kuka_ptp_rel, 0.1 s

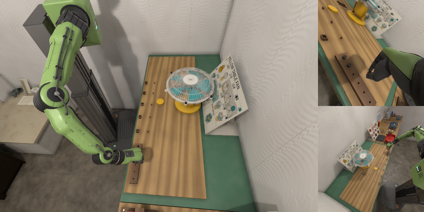R joints -51 74 63 33 59, 245 -617 75, 9 -7 -99, 96 25 6, 0, tips 16 37 125, 16 59 126, 7 45 63, -10 43 56. Torso joints 868. Base. Camera 362 -919 887, 4 61 -79, 99 -15 -7

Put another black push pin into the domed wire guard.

PTP_REL {A1 0.84, A2 0.75, A3 0.24, A4 -4.10, A5 0.64}
